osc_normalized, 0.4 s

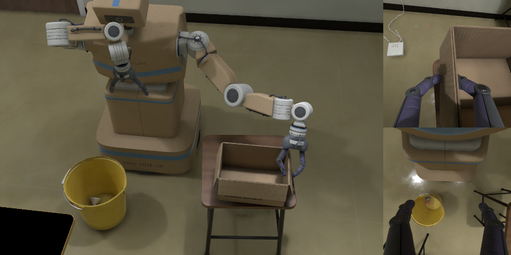R 295 14 629, -13 0 -99, 0 100 0, 126, tips 0 -74 146, 0 74 147. L 578 678 545, 59 -10 -80, 0 -99 13, 16, tips 0 16 146, 0 -16 146. Camera 1588 498 1872, -67 -12 -74, -14 99 -3

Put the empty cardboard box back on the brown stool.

[0.000, 0.000, 0.000, 0.000, 0.000, 0.000, -1.00, 0.000, 0.000, 0.000, 0.000, 0.000, 0.000, 0.001, 0.001, -0.002, 0.000, 0.000, 0.000, 0.33, 0.000, 0.103, -0.003, 0.000, -0.095, 0.001]
